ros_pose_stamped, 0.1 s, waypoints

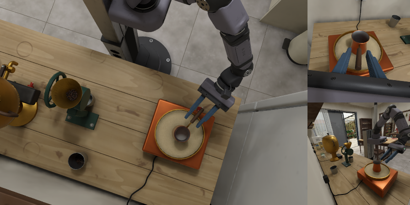R 387 -365 173, -28 -76 -59, -94 35 -1, 45. Camera 246 -431 1104, -3 9 -100, 95 32 0
pose: {position: {x: 0.3869, y: -0.3653, z: 0.1732}, orientation: {x: 0.508, y: -0.732, z: 0.262, w: 0.371}}
gripper: {position: 0.0453}

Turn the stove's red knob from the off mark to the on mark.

pose: {position: {x: 0.4025, y: -0.3181, z: 0.1732}, orientation: {x: 0.508, y: -0.732, z: 0.263, w: 0.369}}
gripper: {position: 0.0424}
